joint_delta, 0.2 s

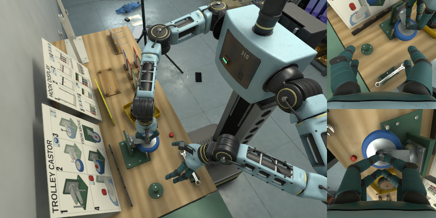R joints 86 0 -100 64 90 -84 79, 497 28 906, -2 -8 -100, 97 -26 0, 8, tips 19 -12 130, 19 13 130, -19 6 128, -19 -6 128. L joints 10 74 -23 135 57 -55 109, 449 205 964, 54 -35 -77, -56 -83 0, 112, tips 19 64 131, 19 -64 131, -19 -64 131, -19 64 131. Torso joints 721. Base. Camera 596 440 1672, -23 -54 -81, -93 38 1

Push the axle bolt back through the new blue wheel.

R493501510499520498869492t501508497i499489495m500495497r500505497 L502499500499501499499500i500499501r500501500 T499 B500500500
